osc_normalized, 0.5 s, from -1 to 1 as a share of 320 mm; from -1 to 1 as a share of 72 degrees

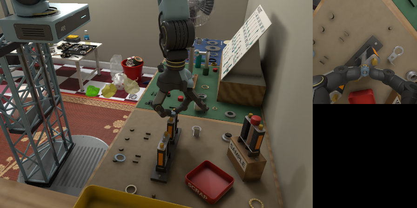R 613 -233 885, 0 0 -100, 84 54 0, 15, tips 0 -20 158, 30 123 158, 0 18 160, -30 118 163. Base. Camera 634 -916 1359, -10 84 -54, 99 12 0

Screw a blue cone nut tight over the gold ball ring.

[0.000, 0.001, -0.002, -0.001, 0.000, -0.327, 1.00, 0.000, -0.001, -0.003, 0.000, -0.024, 0.020, 0.000, -0.007, -0.008, 0.000, -0.021, 0.018, 0.000, 0.000, 0.000]
